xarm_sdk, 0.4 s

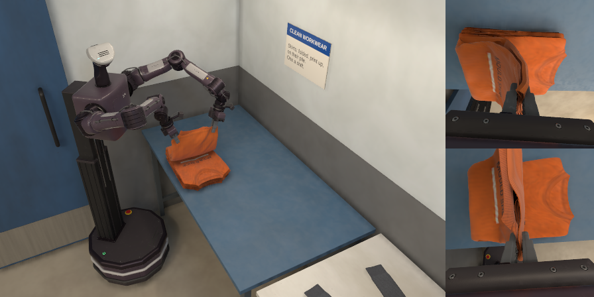R 397 55 1041, 24 25 -94, 64 -77 -4, 8. L 563 197 1040, -22 -28 -93, 64 -77 8, 8. Base. Camera 1047 -1582 2237, -19 79 -58, 97 22 -1
right.set_servo_cartesian([397.2, 55.4, 1040.7, -177.5, -20.0, 38.8])
right.set_gripper_position(59)
left.set_servo_cartesian([563.3, 196.8, 1040.0, 174.9, 20.2, 37.9])
left.set_gripper_position(63)
base.move(0.0, 0.0, 0.0)

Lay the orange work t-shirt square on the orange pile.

right.set_servo_cartesian([409.7, 40.5, 1021.3, -176.7, -19.9, 38.6])
right.set_gripper_position(32)
left.set_servo_cartesian([575.8, 181.4, 1021.4, 174.6, 19.9, 38.3])
left.set_gripper_position(39)
base.move(0.0, 0.2, 0.0)
